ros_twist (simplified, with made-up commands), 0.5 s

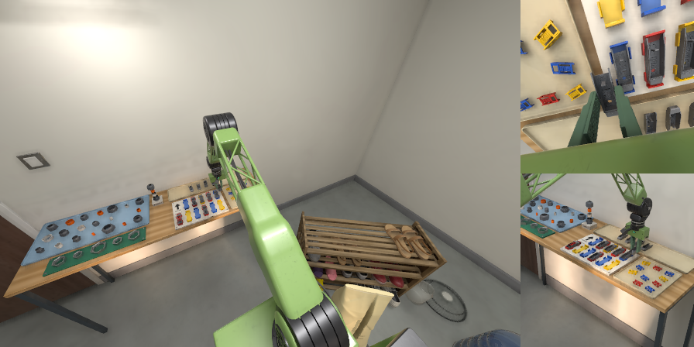R 1015 -9 55, 1 0 -100, 1 100 0, 25. Base. Camera 17 155 930, 71 -36 -61, -45 -89 0

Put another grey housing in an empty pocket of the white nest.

twist: {linear: {x: -0.218, y: 0.058, z: -0.010}, angular: {x: 0.00, y: 0.00, z: 0.00}}
gripper: {position: 0.021}
cmd_vel: {linear: {x: 0.000, y: 0.000}, angular: {z: 0.000}}
